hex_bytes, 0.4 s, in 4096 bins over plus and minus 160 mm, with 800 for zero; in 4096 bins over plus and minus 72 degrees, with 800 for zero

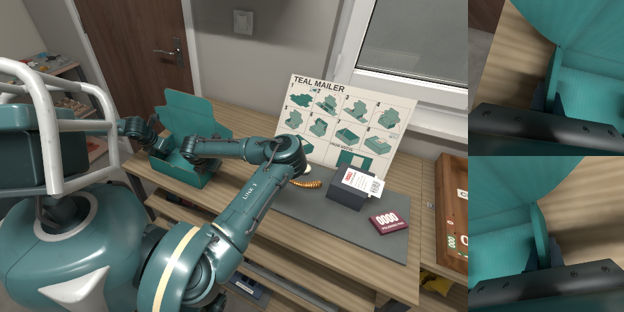R -94 680 648, 20 89 41, 88 2 -47, 14. L -286 679 750, 22 88 41, 88 0 -47, 9. Base. Camera 701, -1 69 73, 100 2 0

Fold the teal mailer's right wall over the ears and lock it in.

8807FF7268048037FFB0180E80D7EB8077FB802B1B800800800
